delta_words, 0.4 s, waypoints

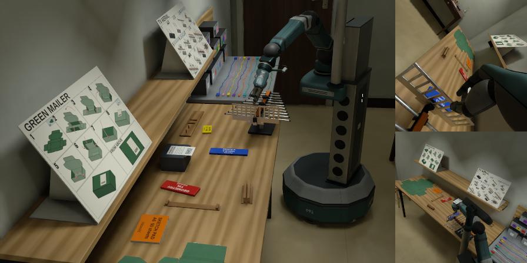R 213 797 1856, -28 96 2, -38 -10 -92, 7, tips 15 31 124, 16 62 125, 6 44 71. Base. Camera 1025, -3 45 89, 100 7 0

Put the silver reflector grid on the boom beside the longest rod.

R right 44 up 43 away 53 ccw 1 close 1t500500499i500499500m500500501 B500500500
